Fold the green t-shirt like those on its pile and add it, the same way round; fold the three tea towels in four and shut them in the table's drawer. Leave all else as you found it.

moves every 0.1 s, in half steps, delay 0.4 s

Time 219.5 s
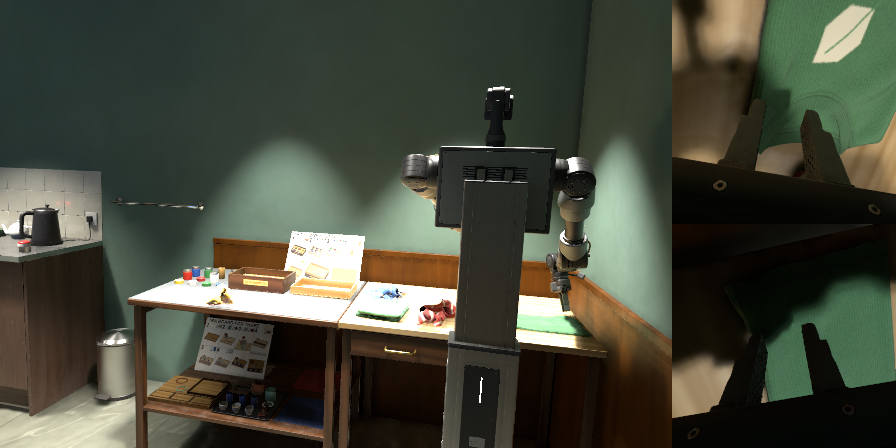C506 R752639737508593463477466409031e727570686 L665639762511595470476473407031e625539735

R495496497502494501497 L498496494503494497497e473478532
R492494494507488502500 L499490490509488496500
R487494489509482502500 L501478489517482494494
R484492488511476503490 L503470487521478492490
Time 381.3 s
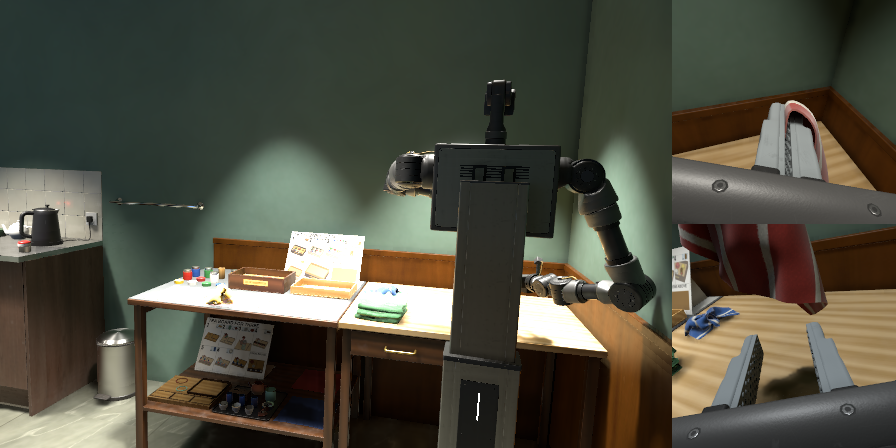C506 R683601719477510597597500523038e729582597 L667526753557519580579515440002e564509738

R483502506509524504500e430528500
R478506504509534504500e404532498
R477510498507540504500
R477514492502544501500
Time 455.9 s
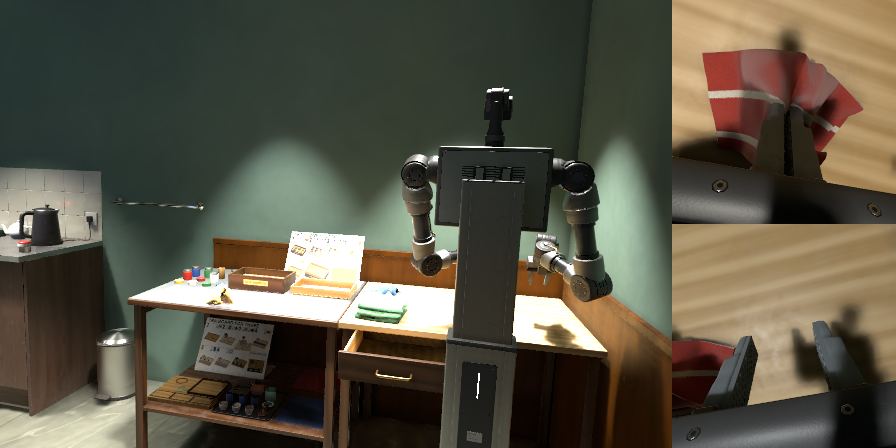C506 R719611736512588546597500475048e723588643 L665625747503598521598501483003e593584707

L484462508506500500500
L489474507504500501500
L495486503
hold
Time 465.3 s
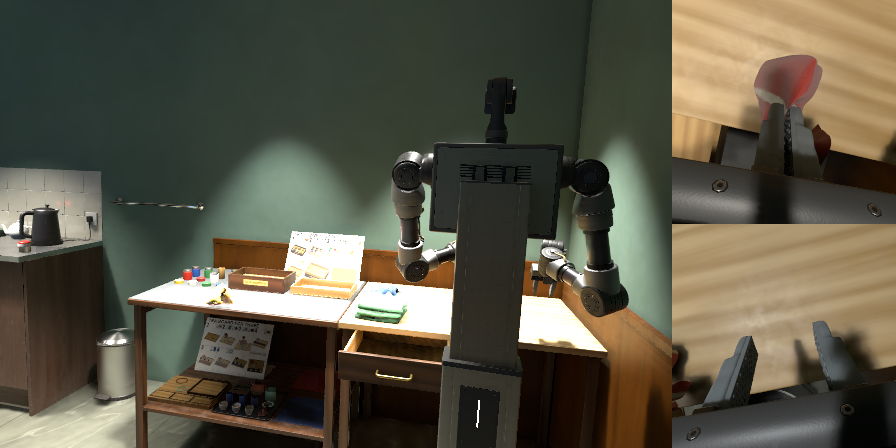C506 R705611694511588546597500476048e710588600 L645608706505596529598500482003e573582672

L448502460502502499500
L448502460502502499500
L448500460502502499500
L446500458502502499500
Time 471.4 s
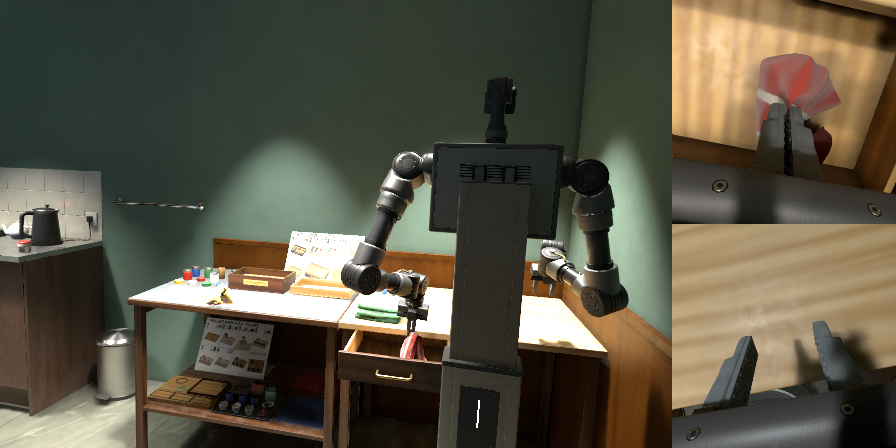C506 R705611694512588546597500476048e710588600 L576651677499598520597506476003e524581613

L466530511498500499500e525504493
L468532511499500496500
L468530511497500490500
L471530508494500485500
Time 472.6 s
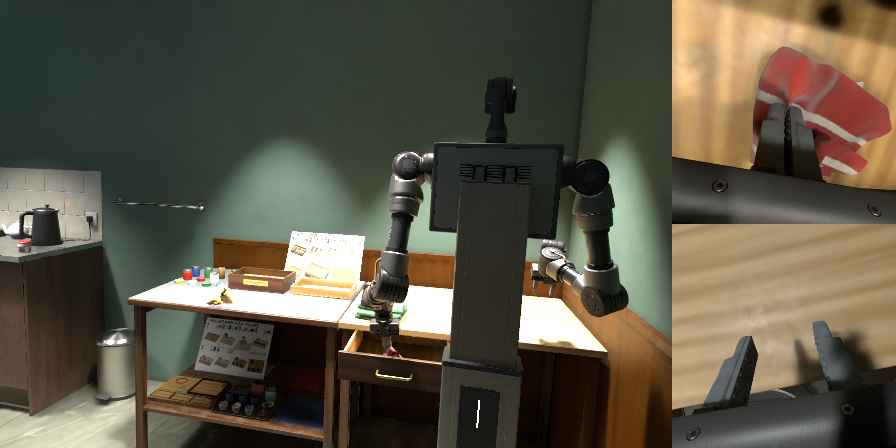C506 R705611694512588546597500476048e710588600 L556672683517598512596486476003e547586608

hold
L498502501499500498500
hold
hold
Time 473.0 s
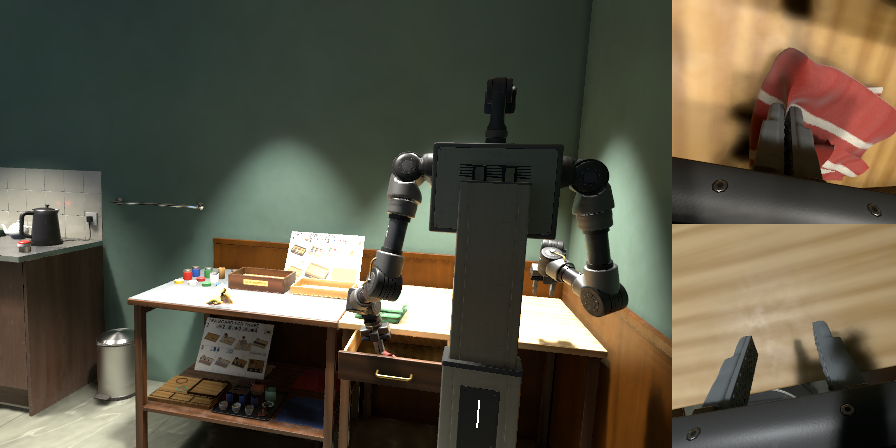C506 R705611694512588546597500476048e710588600 L551677684529596507594474477003e543588619

hold
L491506504501502502500
L483512506499502504500
L479514508500500506500
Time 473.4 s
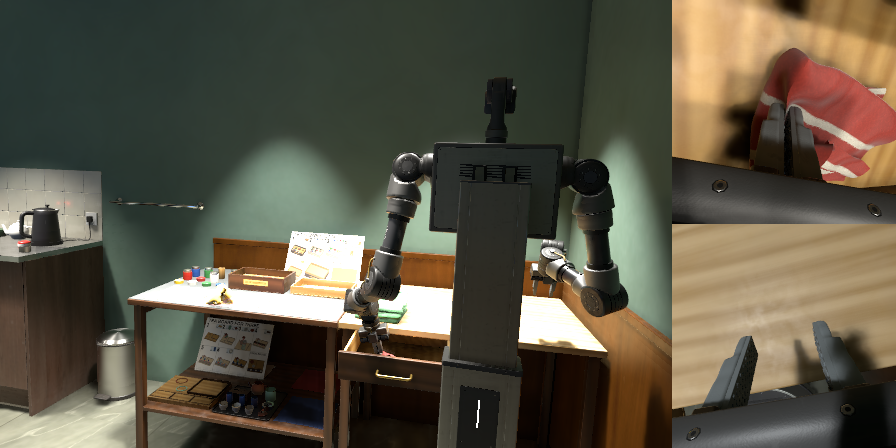C506 R705611694511588546597500476048e710588600 L551678684530595507593472477003e542588621

L483512506500500506510
L487508505501500504507
L492502502501500504515
hold
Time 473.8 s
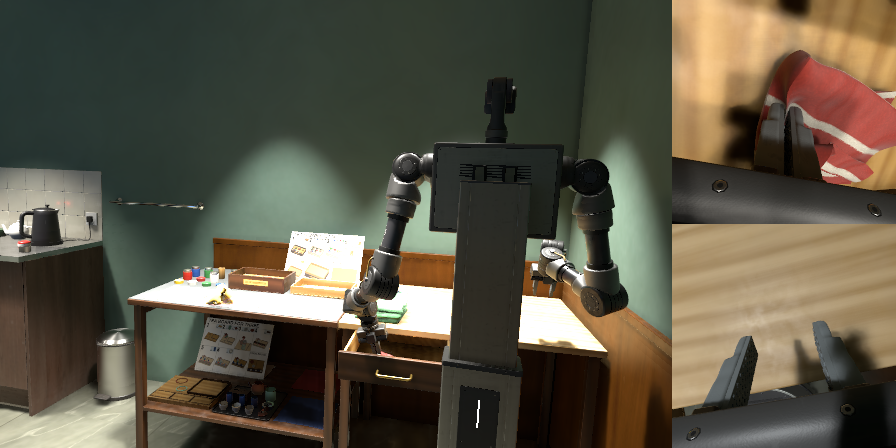C506 R705611694512588546597500476048e710588600 L549679685529596506594474476003e540588622

L498498501501500504518
L496498501501500504500
L496498501502500506500
L492488502501500512500
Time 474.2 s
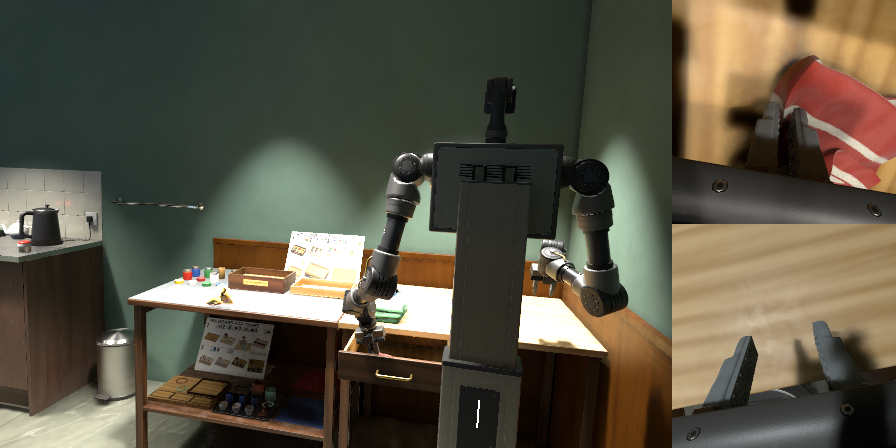C506 R705611694512588546597500476048e710588600 L546680686525597507594477476010e539588623

L488476503503500520505
L486468504505500526500
L490464501505502526509
L500456485502504524500
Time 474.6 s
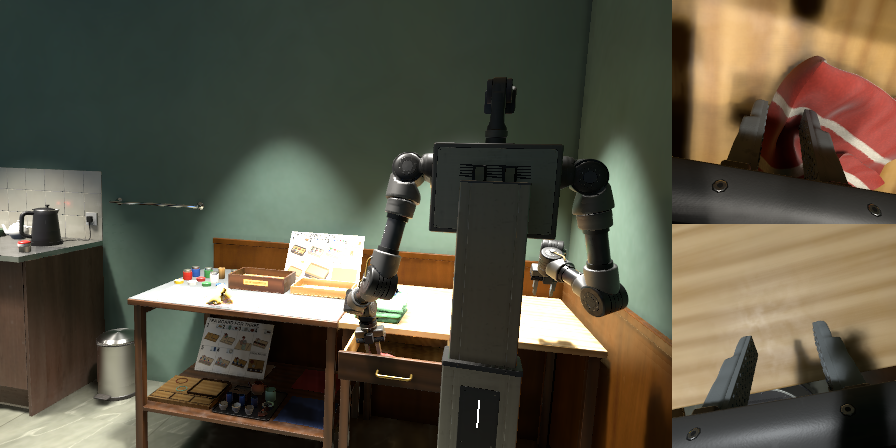C506 R705611694512588546597500476048e710588600 L545680686523597507595480476028e539588622

L511450472501506520509
L518446466502508516500
L518444466502510516509
L516444465502510516500
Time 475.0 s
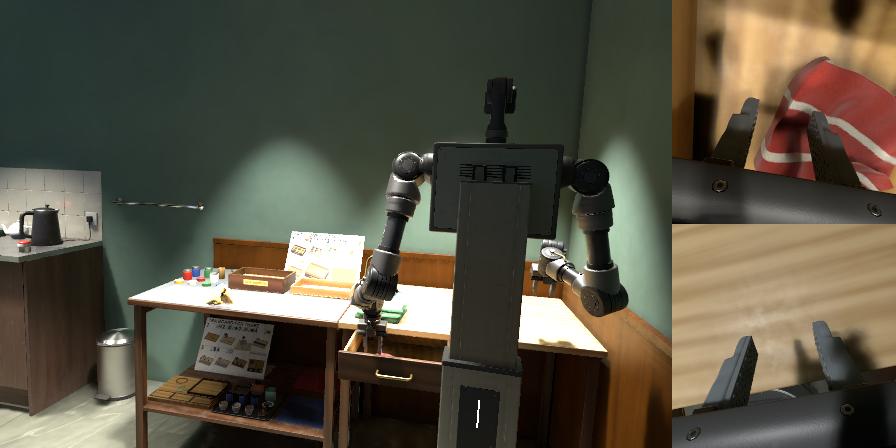C506 R705611694512588546597500476048e710588600 L543673687505599510597498475042e539587615

L518444464500510516511
L520442458499512511500
L523438453495518505511
L524436450493520504500
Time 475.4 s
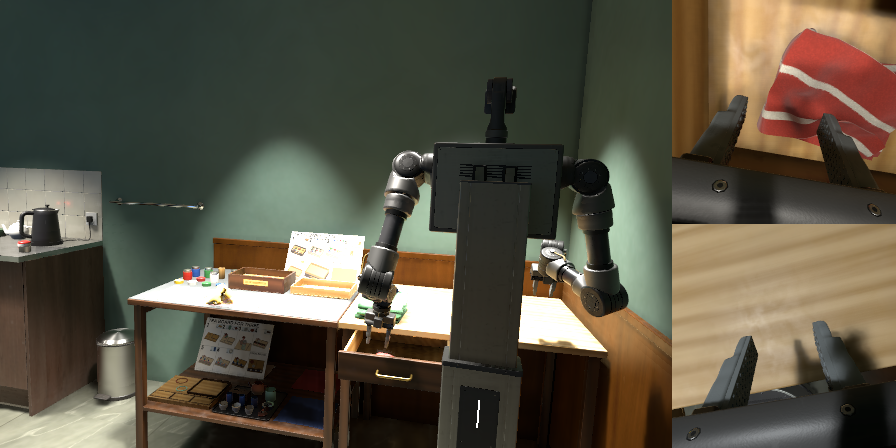C506 R705611694512588546597500476048e710588600 L546661680493599511595510469060e535583604

L523440453495520503500
L515462469497514503500
L505486488
hold
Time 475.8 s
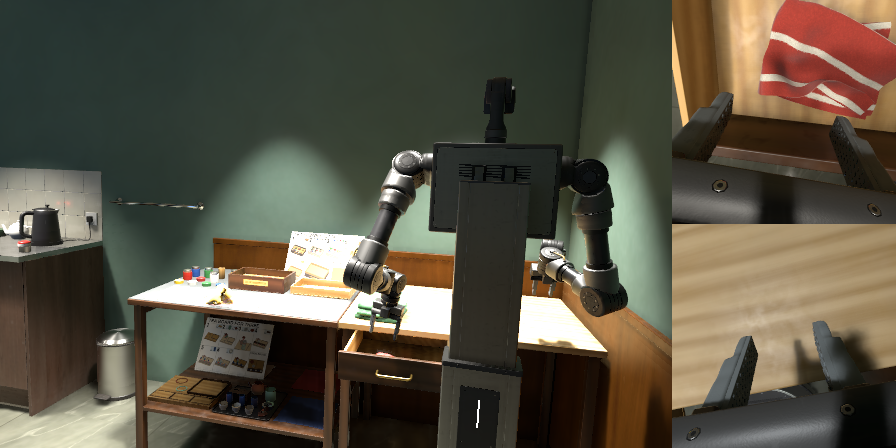C506 R705611694512588546597500476048e710588600 L550649671487599511590516460082e525576599

hold
hold
L505510505507498496500
L512520513514498490500e414478551
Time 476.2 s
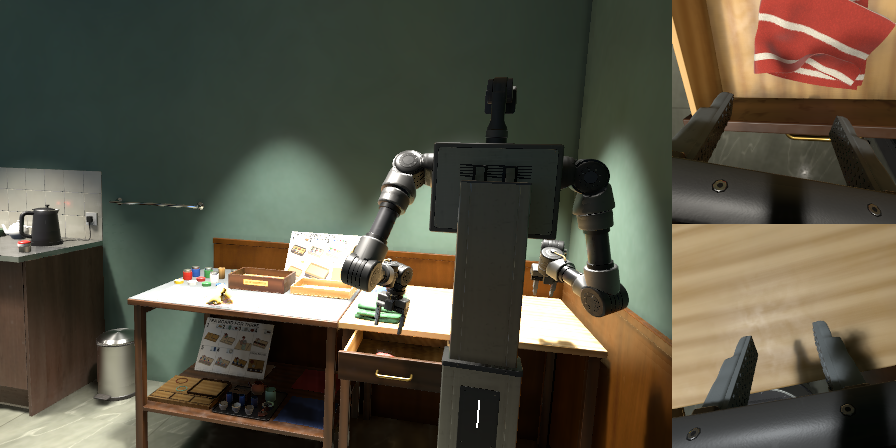C506 R705611694512588546597500476048e710588600 L553642666486599510586517452082e523574595

L516534521519498485500e387464583
L519542524524498479500e412466575
L514544523527496478500e449476542
L518542522529496478500e492494502
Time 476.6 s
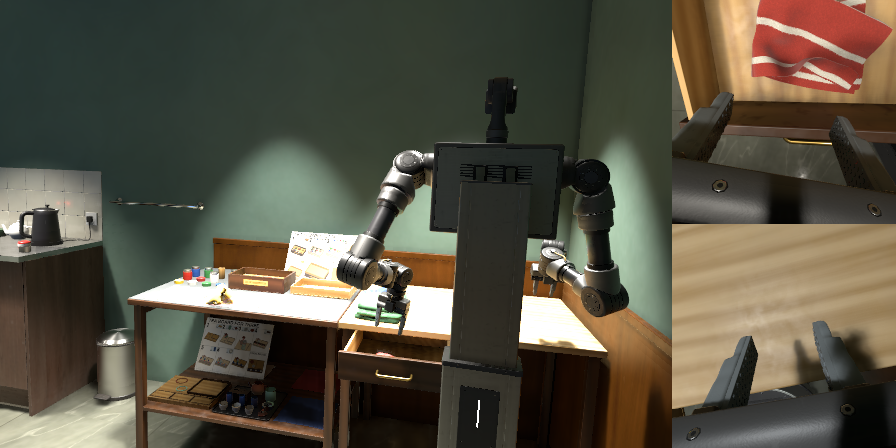C506 R706611694511588546597500475048e710588600 L554643666488598513587517454082e519573597

L521540524532498479500e509504487
L521538524530498480500
L516532521525498483500
L510522516517498487500
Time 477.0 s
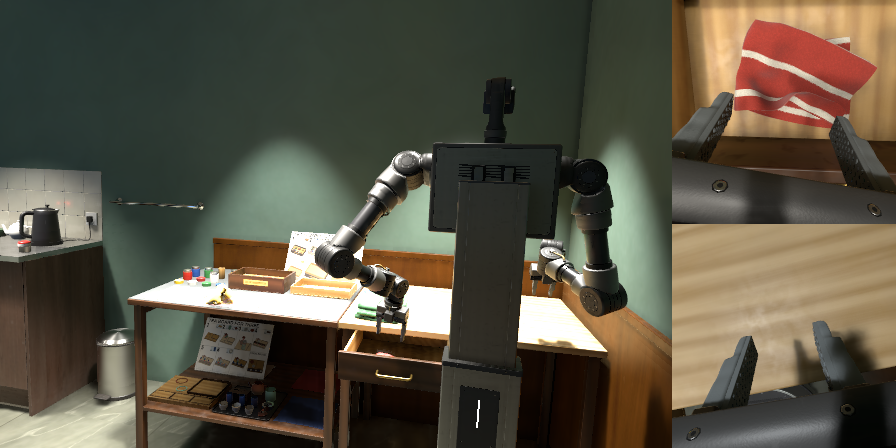C506 R705611694512588545597500476048e710588600 L557652672501596529590512458082e503567610

L504512507
L502504501503500497500
hold
hold
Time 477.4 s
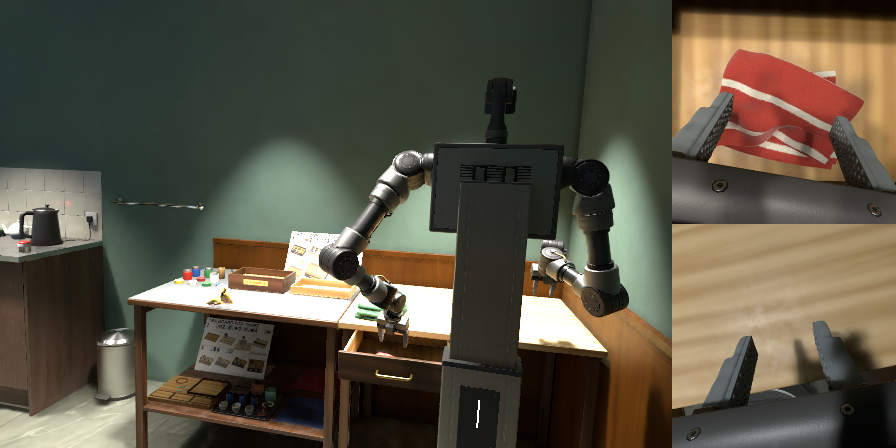C506 R705611694512588546597500476048e710588600 L561659676512588546592508461082e505569608

hold
L504498499496492499500
L511496495493484496497
L519494493488476493500
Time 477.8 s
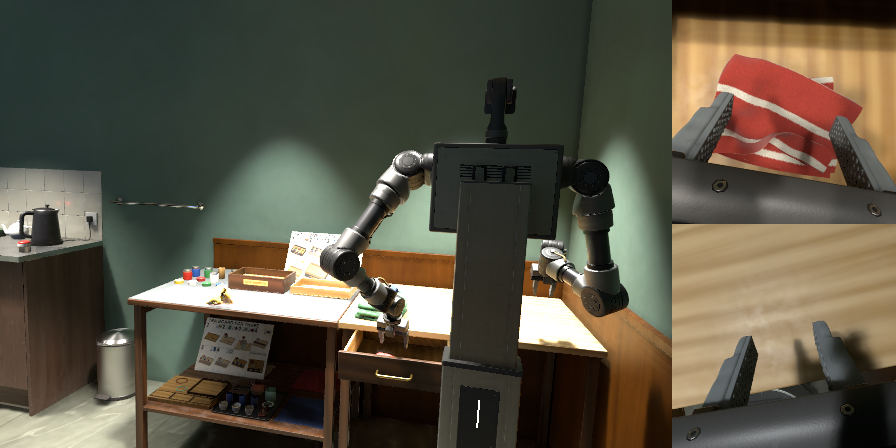C506 R705611694512588546597500476048e710588600 L561660676514587548592507462082e506569608

L520494491485472491497
L523492492485470491500
L522494490483470492500
L524494490483468492500
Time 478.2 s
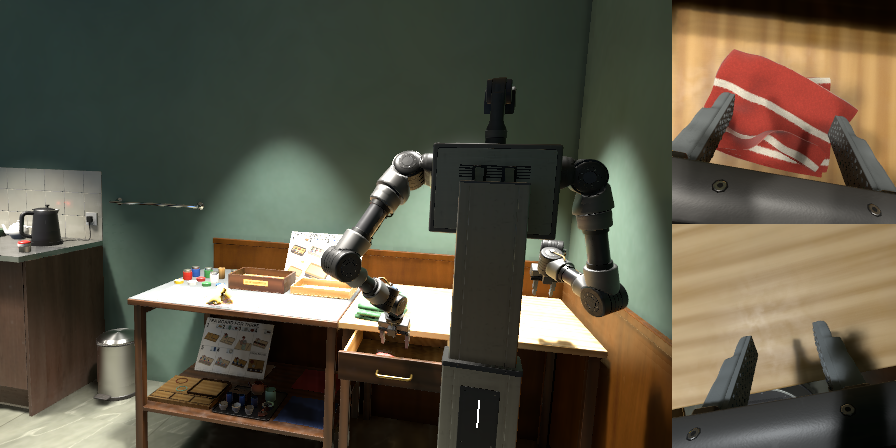C506 R705611694512588546597500476048e710588600 L563660676512588546595504468079e508570607

L524494490483468492496
L526492489483468492500
L524492490483468492500
L524492490483468492500
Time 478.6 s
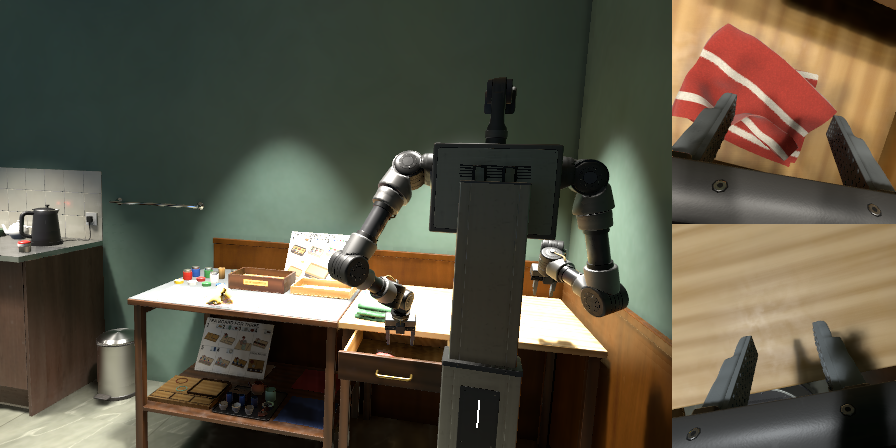C506 R705611694512588546597500476048e710588600 L567658674508592538599495490077e513573604

L524494490483470492497
L526498489486468493500
L524502490486468495500
L524504490487468497500
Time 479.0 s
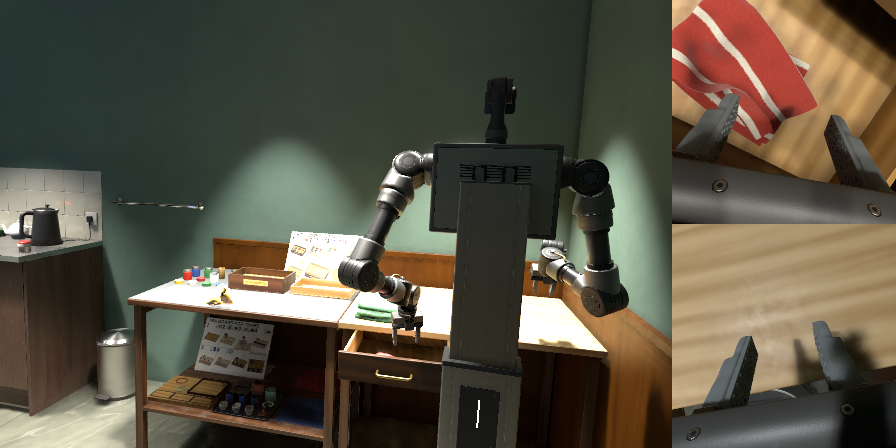C506 R705611694512588546597500476048e710588600 L572657672506595530599490511073e521576601

L524504490487466499500
L524504490485466500500
L524504490485466498497
L524506488487466497500
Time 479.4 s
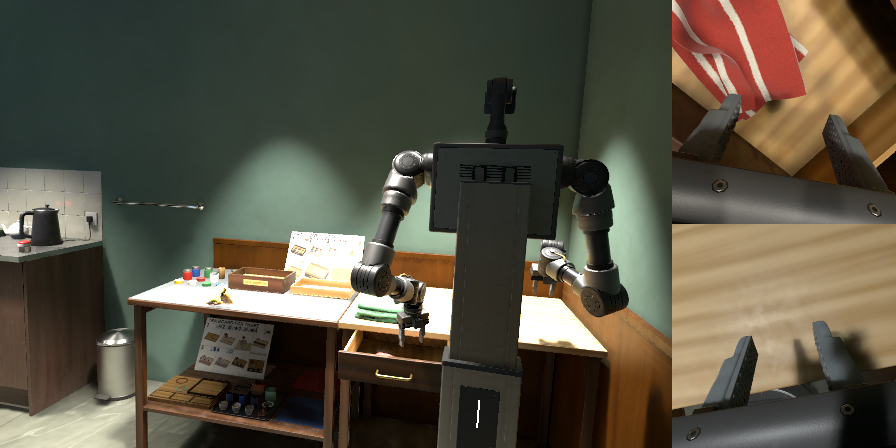C506 R705611694512588546597500476048e710588600 L577656669505598519592488537070e531579598

L526504489487466497496
L524504490487468499500
L524504490487468499500
L520504491489474499500
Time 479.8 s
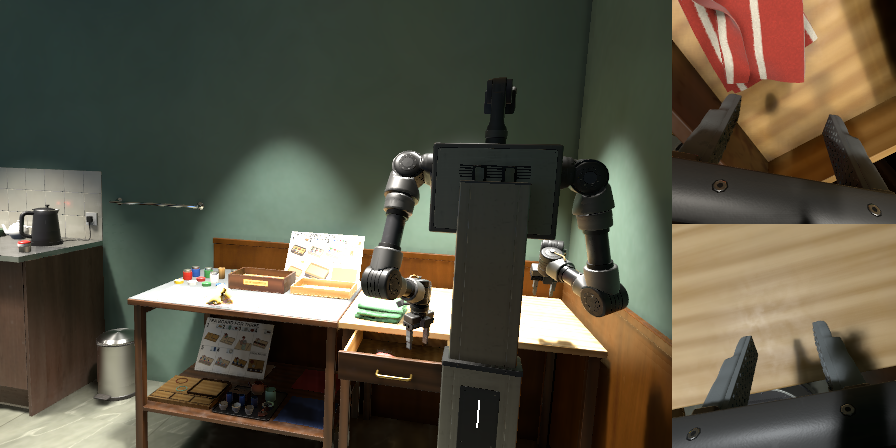C506 R705611694512588546597500476048e710588600 L583657667502599510580492560070e539582600

L515502494491482498500
L506502498496492499500
L502500499
hold
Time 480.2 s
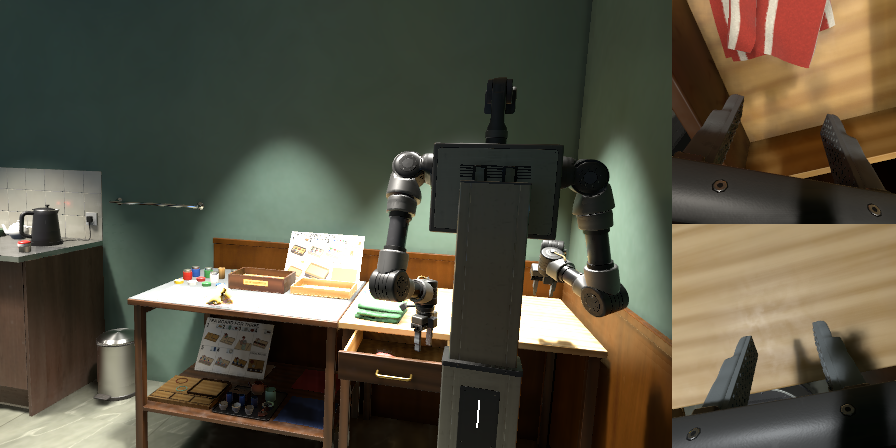C506 R705611694512588546597500476048e710588600 L588658665502600502564497577066e545584602

L500500500500500500500
L500500500
L498502501500500500493
L497506505
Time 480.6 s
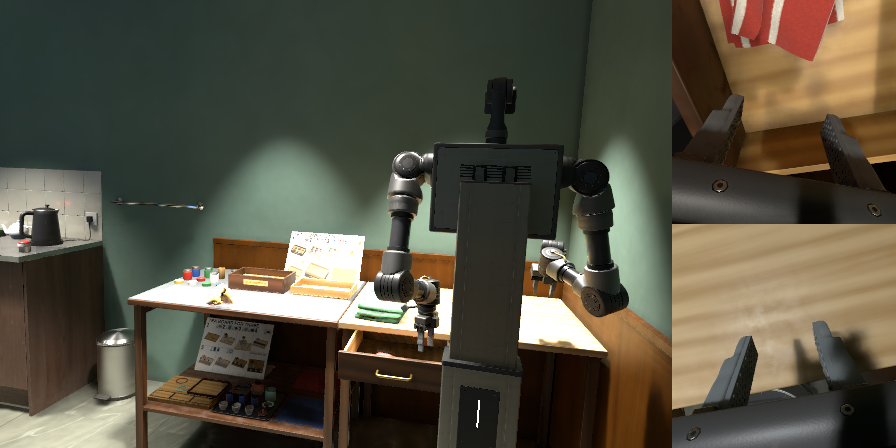C506 R705611694512588546597500476048e710588600 L589658664503600499559499580066e549585603

L497508505502500499500
L498508507
L495510505
L496510507502500499500
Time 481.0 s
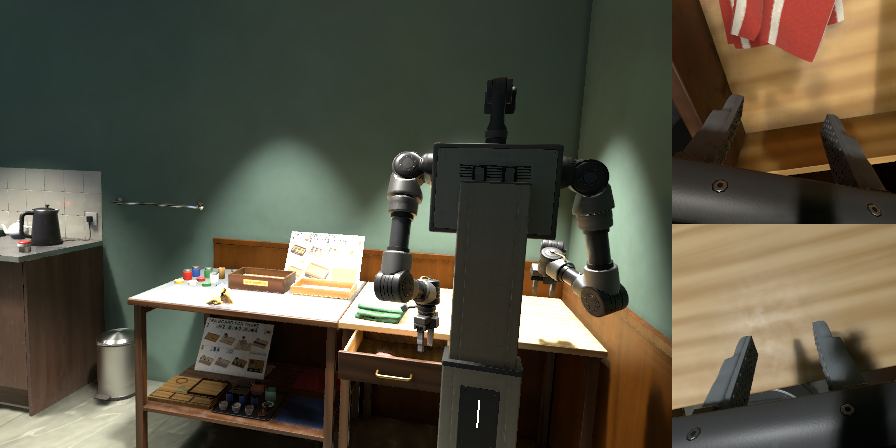C506 R705611694512588546597500476048e710588600 L589659664503600499559499580063e549585602

L496510507
L496508507
L496508507502500501500
L496510507502500501494
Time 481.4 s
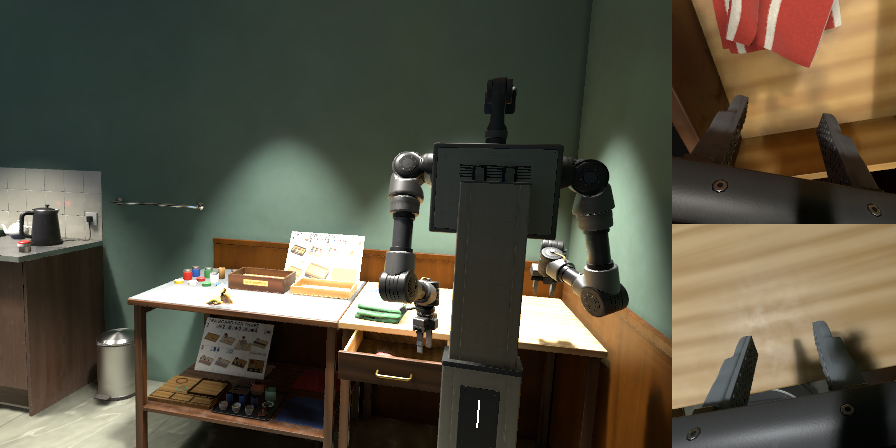C506 R705611694512588546597500476048e710588600 L588661666503600500559498580059e552585601

L496510507
L496510507502500499500
L497508505
L497510505
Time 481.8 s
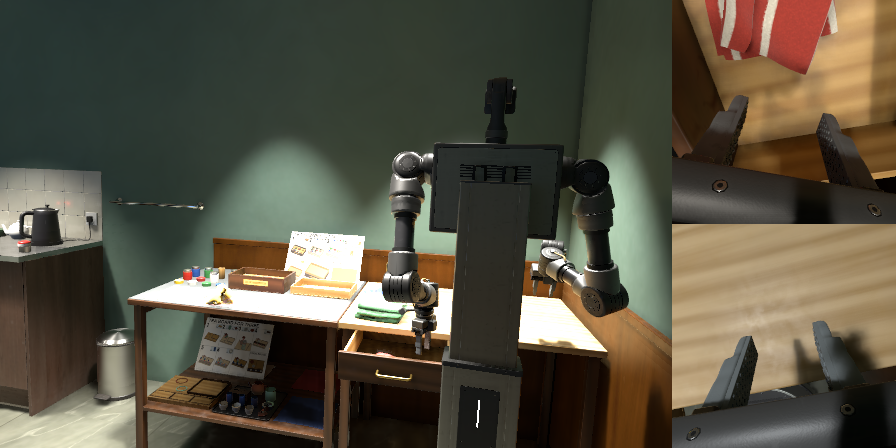C506 R705611694512588546597500476048e710588600 L587663667503600501559497580059e555585601

L495510505502500499500
L496510507
L495508505
L498508507502500499500
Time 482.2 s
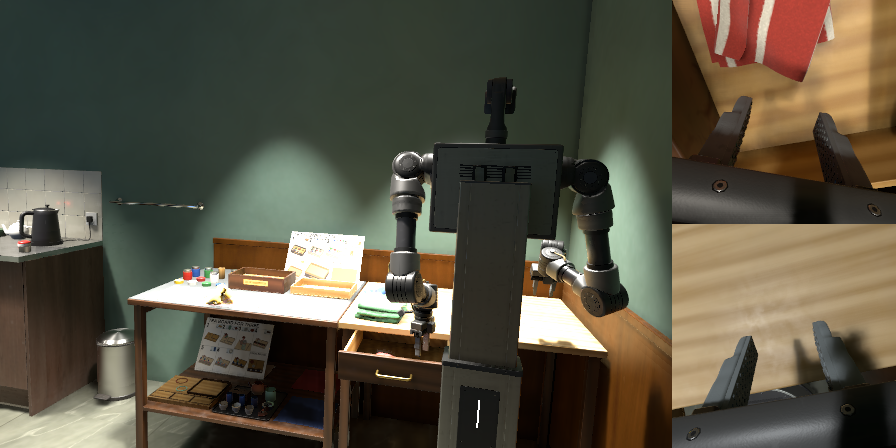C506 R705611694512588546597500476048e710588600 L587665669503600502559497580053e557585601

L497510505502500499493
L496510507
L496508507
L496508507502500499500
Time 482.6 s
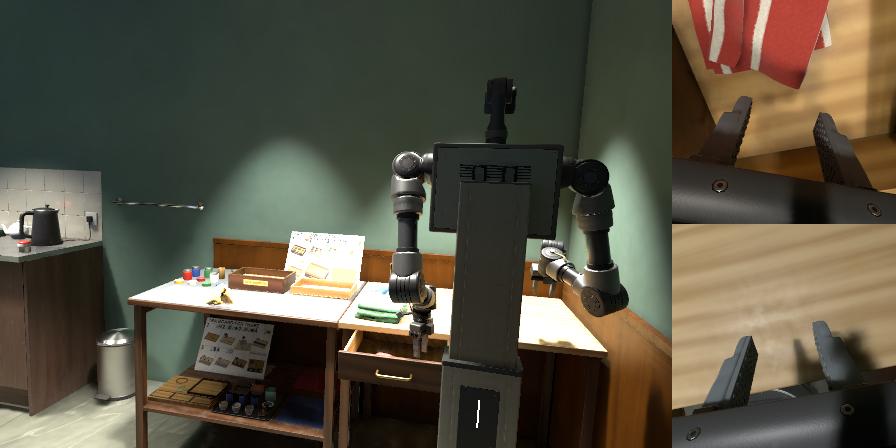C506 R705611694512588546597500476048e710588600 L586667670503600503559496580053e559585601

L495510505
L495510505
L498508507502500499500
L496510507
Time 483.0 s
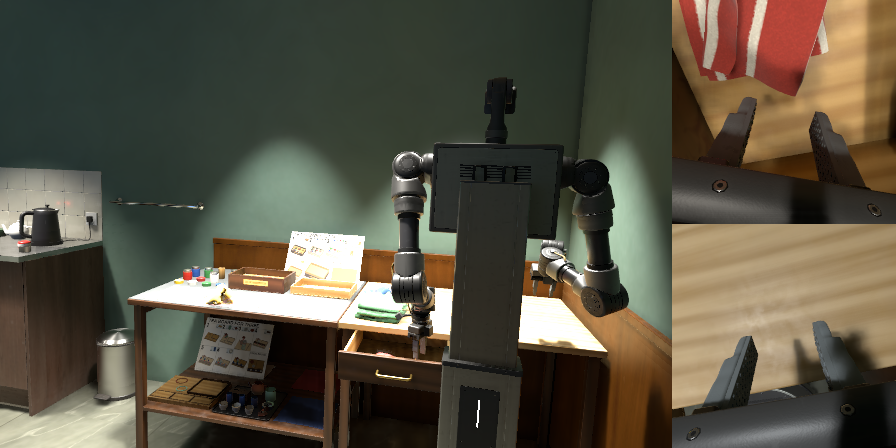C506 R705611694512588546597500476048e710588600 L585669671503600504559495580046e561585601

L496510507502500501500
L496510507
L497510505
L501510502
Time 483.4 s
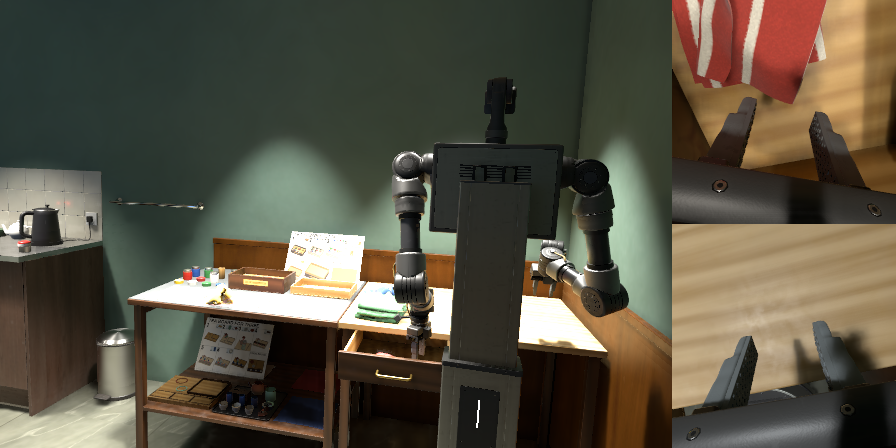C506 R705611694512588546597500476048e710588600 L584671673504600505559494580046e562585602

L500510500
L500510500
L500512500
L500512500
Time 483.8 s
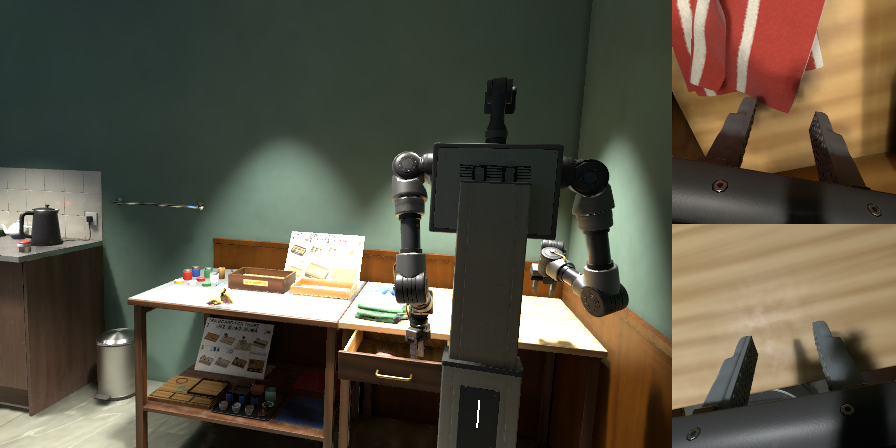C506 R705611694512588546597500476048e710588600 L584673674503600506559493580046e563586603

L500512500
L500512500
L500512500
L498512501
